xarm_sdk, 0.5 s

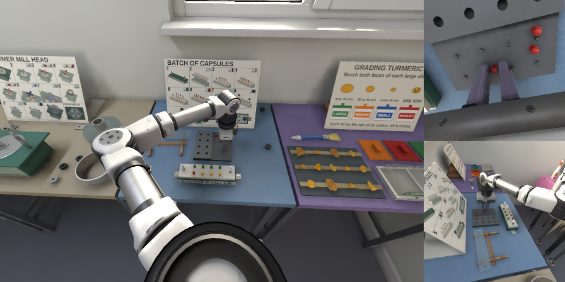R 736 -28 25, 0 0 -100, 100 0 0, 15. Base. Camera 248 4 614, 65 3 -76, 5 -100 0
arm.set_servo_cartesian([735.9, -28.0, 24.5, 179.9, -0.1, 90.1])
arm.set_gripper_position(116)
base.move(0.0, 0.0, 0.0)

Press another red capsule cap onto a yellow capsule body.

arm.set_gripper_position(44)
